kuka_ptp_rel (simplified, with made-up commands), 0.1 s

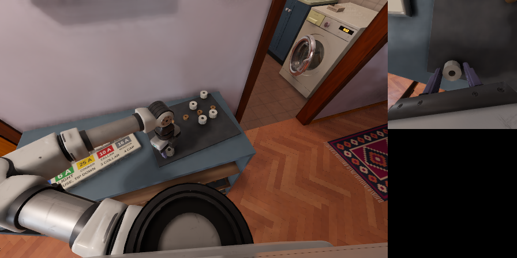R joints -79 95 102 134 95 79 -104, 570 79 840, -1 0 -100, 76 -65 -1, 51. Torso joints 637. Base. Camera 244 -5 1420, 60 -4 -80, -6 -100 0

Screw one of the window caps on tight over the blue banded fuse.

GRIP(31.2)
